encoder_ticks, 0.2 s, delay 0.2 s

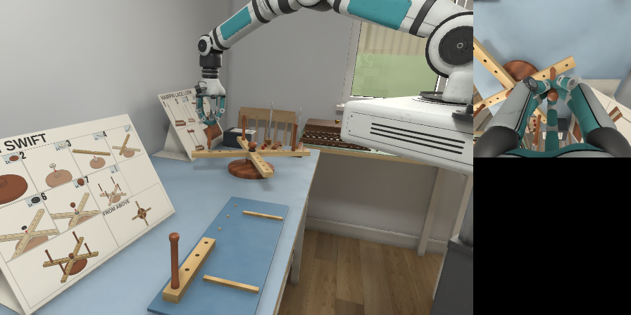R joints -13 61 54 0 64 30, 754 156 203, -1 0 -100, 95 -31 -1, 8, tips 0 -11 146, 12 -4 146, 8 10 146, -7 9 146, -10 -3 146. Torso joints 774. Camera -209 736 428, 77 -56 -31, -58 -81 4
1906,2745,2668,2051,2781,2393,8,0,-11,146,12,-4,146,8,10,146,-7,9,146,-10,-3,146,774

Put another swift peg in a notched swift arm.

1918,2786,2604,2049,2801,2382,0,0,-2,141,2,-1,140,1,0,138,-1,1,140,3,-1,139,774
